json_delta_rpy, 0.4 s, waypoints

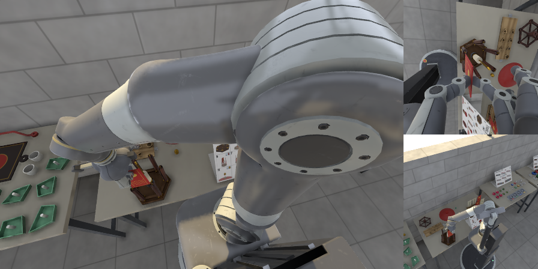R 315 303 1125, 16 -1 -99, 98 -9 16, 0, tips 0 -11 175, 30 96 176, 0 9 177, -30 95 176. Base. Camera 8 133 1681, 55 -19 -81, -33 -95 0

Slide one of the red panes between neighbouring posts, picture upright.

{"arm": {"position": {"x": 1.0, "y": 0.2, "z": -120.9}, "rotation": {"roll": 0.0, "pitch": 0.1, "yaw": 0.0}, "thumb": {"thumb_x": 0.0, "thumb_y": 22.2, "thumb_z": -12.7}, "index": {"index_x": 0.0, "index_y": -0.2, "index_z": 0.1}, "middle": {"middle_x": 0.0, "middle_y": -36.7, "middle_z": -22.6}, "ring": {"ring_x": 0.0, "ring_y": -0.3, "ring_z": 0.1}}}
